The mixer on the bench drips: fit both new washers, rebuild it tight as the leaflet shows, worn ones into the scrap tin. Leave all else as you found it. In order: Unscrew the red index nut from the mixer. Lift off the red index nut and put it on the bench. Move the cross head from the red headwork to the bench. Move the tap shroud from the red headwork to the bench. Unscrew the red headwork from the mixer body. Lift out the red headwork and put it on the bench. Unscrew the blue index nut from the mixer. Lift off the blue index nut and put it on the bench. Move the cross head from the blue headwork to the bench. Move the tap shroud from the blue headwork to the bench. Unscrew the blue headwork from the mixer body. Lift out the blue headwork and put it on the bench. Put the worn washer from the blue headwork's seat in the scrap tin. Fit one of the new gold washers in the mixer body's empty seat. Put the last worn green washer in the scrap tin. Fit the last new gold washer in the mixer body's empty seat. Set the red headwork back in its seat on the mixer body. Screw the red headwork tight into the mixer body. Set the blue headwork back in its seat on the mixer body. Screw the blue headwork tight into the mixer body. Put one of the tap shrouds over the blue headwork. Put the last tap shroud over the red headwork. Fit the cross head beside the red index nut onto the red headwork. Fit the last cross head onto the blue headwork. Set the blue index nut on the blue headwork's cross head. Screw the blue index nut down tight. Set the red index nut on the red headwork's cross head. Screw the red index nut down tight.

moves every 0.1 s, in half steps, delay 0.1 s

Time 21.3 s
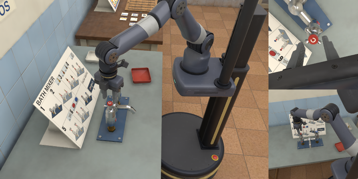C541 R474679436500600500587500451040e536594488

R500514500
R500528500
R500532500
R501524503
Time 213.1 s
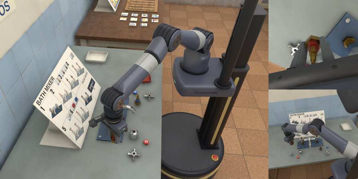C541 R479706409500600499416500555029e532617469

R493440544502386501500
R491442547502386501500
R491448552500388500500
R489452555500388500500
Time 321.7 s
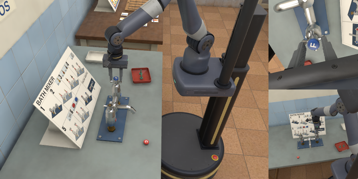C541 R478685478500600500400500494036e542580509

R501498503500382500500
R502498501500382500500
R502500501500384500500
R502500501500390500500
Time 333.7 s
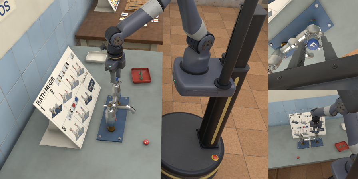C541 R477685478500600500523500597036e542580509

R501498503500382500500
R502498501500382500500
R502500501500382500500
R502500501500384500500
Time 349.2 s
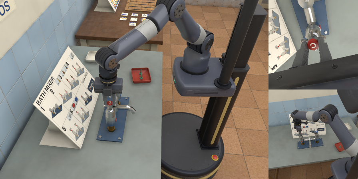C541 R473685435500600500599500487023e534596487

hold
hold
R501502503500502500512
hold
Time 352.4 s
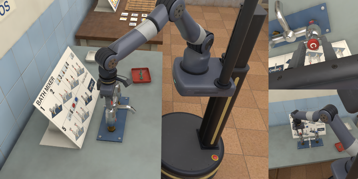C541 R473685435501600500501500400035e534597487

R504498502499444502464
R502498501500470500500
hold
hold
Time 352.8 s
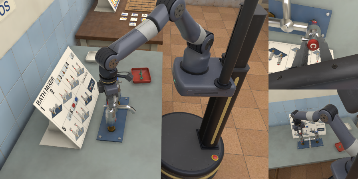C541 R474685435500600500536500407023e534596487

R501498503500506500500
R501498503500532500500
R501498503500562500500
R501498503499588502500
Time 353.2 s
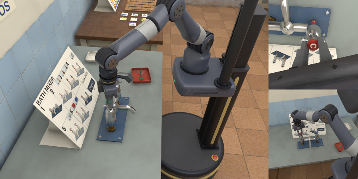C541 R474685435500600500520500402023e534596487

R501498503499604502500
R501498503498612499500
R501498503498612499500
R501498503500612500500
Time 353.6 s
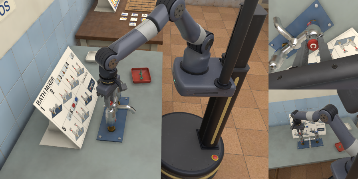C541 R474685435501600500438500422023e534596487

R501498503500616500500
R501498503499614502500
R501498503500614500500
R501498503500614500500
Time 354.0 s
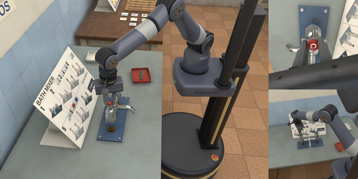C541 R473685435501600500400501496023e534596487

R503498504500616500500
R503498504500614500500
R503498504500614500500
R503498504500614500500
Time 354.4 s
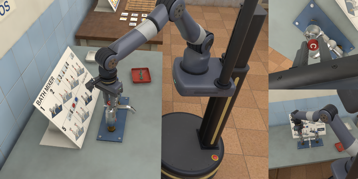C541 R473685435500600500431500572023e534596487

R503498504500616500500
R503498504500616500500
R503498504500614500500
R503498504500616500500
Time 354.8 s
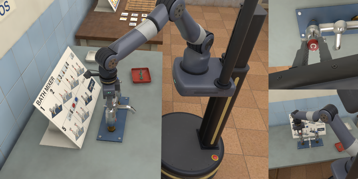C541 R473685435500600500510500600023e534596487

R503498504500614500500
R504498502500614500500
R504498502500614500500
R502498501500612500500
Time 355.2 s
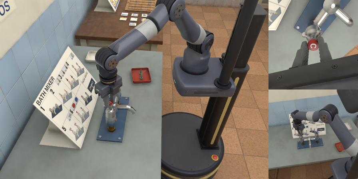C541 R473685435500600500582500557023e534596487

R502498501500608500500
R502498501500598500500
R502498501500578500500
R502498501500544500500
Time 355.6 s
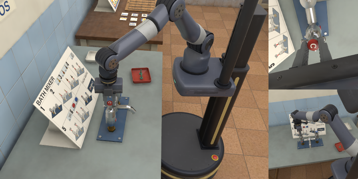C541 R473685435500600501600500496023e534596487

R501498503498516499500
hold
hold
R502498501500500500513
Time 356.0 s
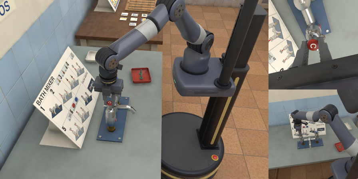C541 R473685435500600500599500483023e534596487

hold
hold
hold
R501498503500494500500
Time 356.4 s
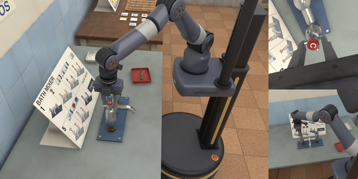C541 R473685435500600500599500483036e534596487

R501498503500464500500
R501498503500430500500
R503498504500404500500
R504498502500390500500
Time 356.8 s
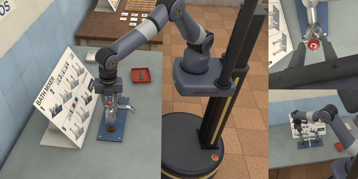C541 R473685435500600500596500528036e534596487

R502498501500384500500
R502498501500384500500
R501498503500384500500
R501498503500382500500
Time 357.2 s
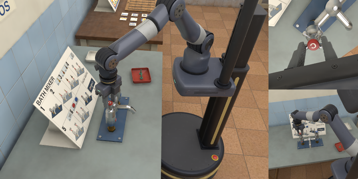C541 R473685435500600500541500591036e534596487

R501498503500382500500
R502498501500384500500
R504498502500384500500
R504498502500382500500
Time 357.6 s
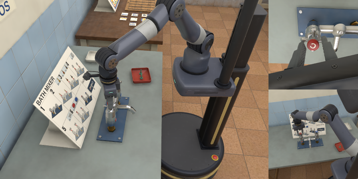C541 R473685435500600500466500594036e534596487

R501498503500384500500
R501498503500382500500
R501498503500384500500
R502498501500384500500
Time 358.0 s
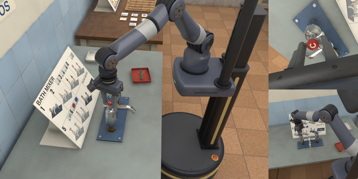C541 R473685435501600500403501524036e534596487

R502498501500382500500
R504498502499384502500
R503498504499384502500
R501498503502382501500
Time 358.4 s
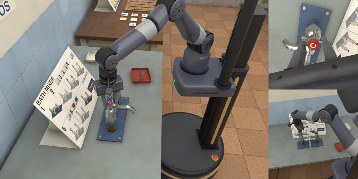C541 R474685435500600500419500441036e534596487

R501498503502382501500
R502500501500386500500
R501498503500390500500
R501498503500398500500
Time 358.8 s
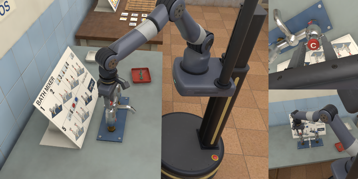C541 R473685435500600501491501400036e534597487

R502498501500420500500
R502498501500446500464
R501498503500472500500
hold
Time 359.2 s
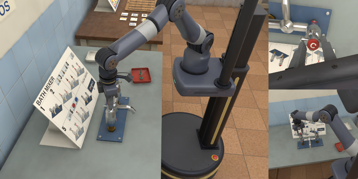C541 R473685435500600501535501406025e534597487

hold
R503498504499504502500
R503498504499530502500
R503498504498562499500
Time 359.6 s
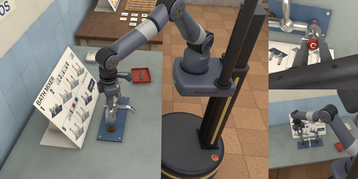C541 R473685435500600500532501405024e534596487

R503498504498588499500
R503498504500604500500
R503498504500614500500
R501498503498616499500
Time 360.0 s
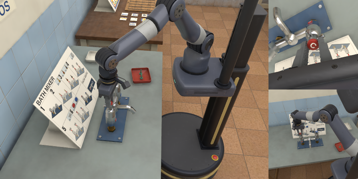C541 R473685435500600500455500411024e534596487

R501498503498616499500
R501498503499614502500
R502498501500614500500
R502498501500614500500
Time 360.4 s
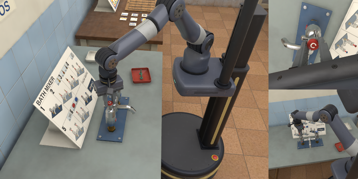C541 R473685435501600500403501475024e534597487

R501498503499616502500
R501498503500616500500
R501498503500614500500
R501498503499614502500
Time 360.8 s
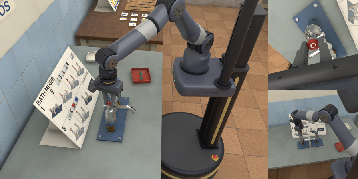C541 R473685435501600500418500557024e534596487

R501498503500612500500
R501498503500614500500
R501498503500616500500
R501498503500614500500
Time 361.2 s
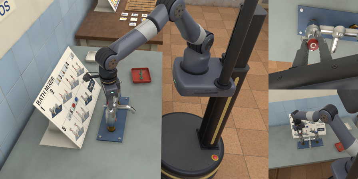C541 R473685435500600500488500599024e534596487

R501498503500616500500
R501498503500614500500
R501498503500614500500
R501498503500614500500
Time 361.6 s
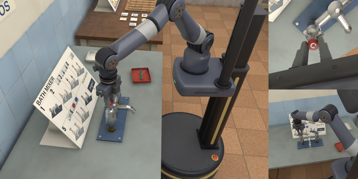C541 R473685435500600500559500580024e534596487

R501498503500614500500
R501498503500610500500
R501498503500596500500
R501498503500578500500
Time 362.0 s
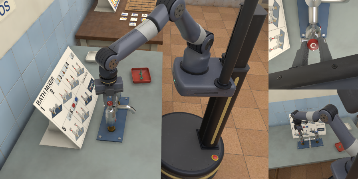C541 R473685435500600500600500503024e534596487

R501498503500544500500
R501498503500516500500
hold
hold
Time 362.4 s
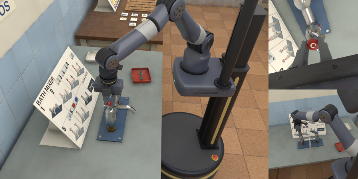C541 R473685435500600500599500483024e534596487

R501498503500500500512
hold
hold
hold
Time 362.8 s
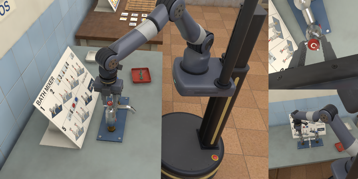C541 R473685435500600500599500483036e534596487

R504498502500494500500
R504498502500464500500
R501498503500430500500
R501498503500404500500
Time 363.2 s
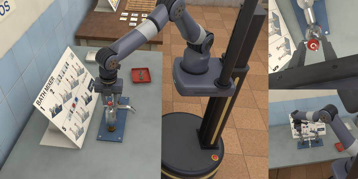C541 R473685435500600500600500510036e534596487

R501498503500392500500
R504498502500386500500
R502498501500384500500
R502498501500382500500
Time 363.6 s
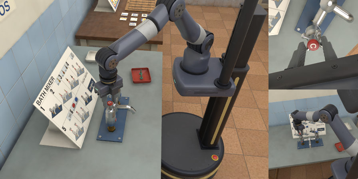C541 R473685435500600500568500573036e534596487

R501498503500382500500
R503498504500384500500
R502498501500384500500
R502498501500384500500
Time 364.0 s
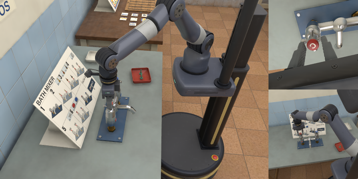C541 R473685435500600500477500597036e534596487

R501498503500382500500
R503498504500382500500
R502498501500384500500
R502498501502384501500
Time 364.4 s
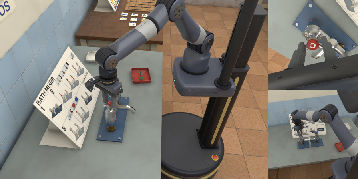C541 R473685435501600500410501544036e534596487

R501500503502382501500
R503498504500384500500
R501498503500384500500
R502498501500384500500
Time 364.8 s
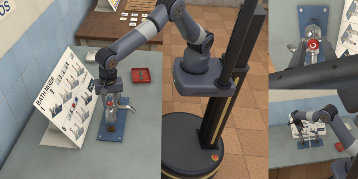C541 R473685435500600500408500460036e534596487

R502498501500382500500
R501498503500384500500
R501498503500384500500
R503498504500388500500
